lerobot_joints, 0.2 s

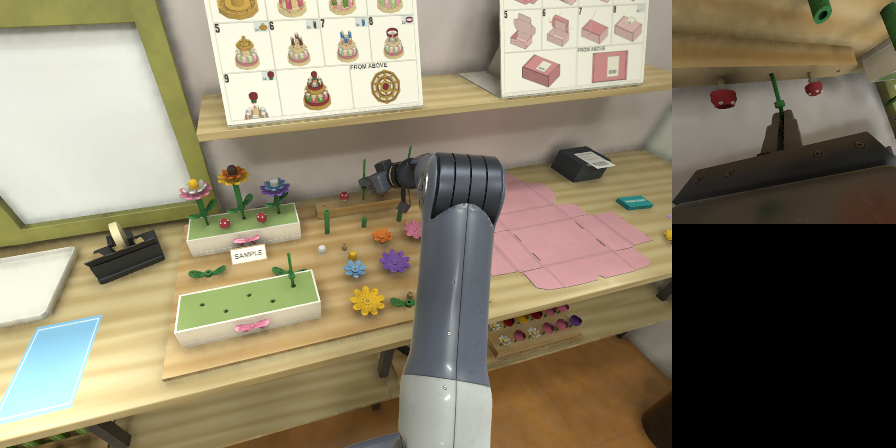R joints 23 55 56 65 48 -92, 760 -139 113, 73 42 -54, -50 87 -1, 5. Torso joints 360. Base. Head -14 41. Camera 23 132 634, 73 -18 -66, -24 -97 0
{"j1.pos": 23.4, "j2.pos": 55.5, "j3.pos": 56.3, "j4.pos": 65.4, "j5.pos": 47.9, "j6.pos": -91.8, "grip.pos": 4, "t1.pos": 360.3, "forward.pos": 0.0, "left.pos": 0.0, "turn_left.pos": 0.0, "pan.pos": -14.1, "tilt.pos": 41.2}

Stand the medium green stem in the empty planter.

{"j1.pos": 23.4, "j2.pos": 55.1, "j3.pos": 56.1, "j4.pos": 65.0, "j5.pos": 48.1, "j6.pos": -91.2, "grip.pos": 0, "t1.pos": 360.4, "forward.pos": -0.1, "left.pos": 0.2, "turn_left.pos": 0.0, "pan.pos": -14.1, "tilt.pos": 41.2}
